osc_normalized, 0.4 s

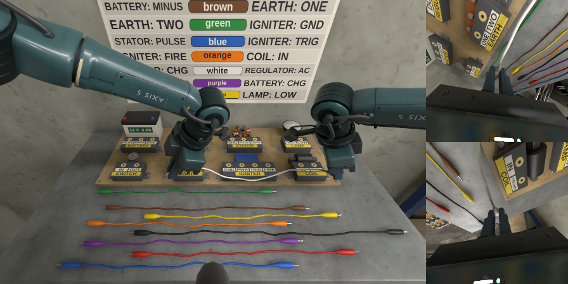R 443 -302 94, 3 -42 -91, 98 -18 12, 10. L 447 99 91, 7 45 -89, -95 -25 -20, 10. Base. Head 0 40. Camera 114 0 466, 76 0 -64, 0 -100 0

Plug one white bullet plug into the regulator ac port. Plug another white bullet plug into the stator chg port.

[0.195, 0.241, 0.166, 0.318, -0.159, -0.149, 0.99, 0.190, -0.053, 0.170, -0.289, -0.240, 0.249, 1.00, 0.000, 0.000, 0.000, 0.000, 0.000]
